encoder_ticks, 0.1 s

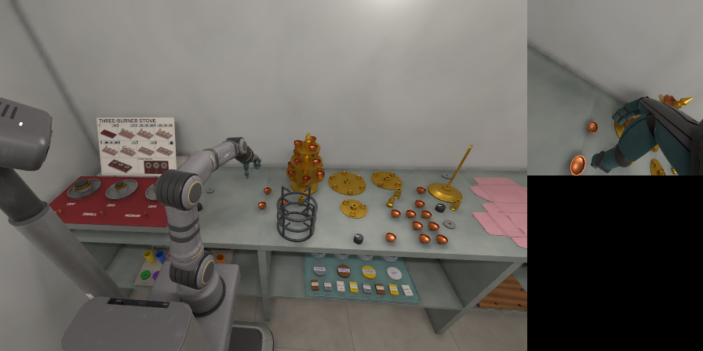R joints 14 4 -1 103 -10 37 16, 510 -121 1067, 0 0 -100, 91 -41 0, 60, tips 13 3 105, 18 76 106, 4 76 105. Torso joints 533. Base. Camera -296 -264 1678, 78 9 -61, 8 -100 -4
2202,2093,2038,3220,1938,2465,2230,60,13,3,105,18,76,106,4,76,105,533,0,0,2048

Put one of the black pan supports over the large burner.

2202,2093,2038,3221,1937,2465,2230,60,13,2,105,18,76,105,4,76,105,533,0,-50,2048
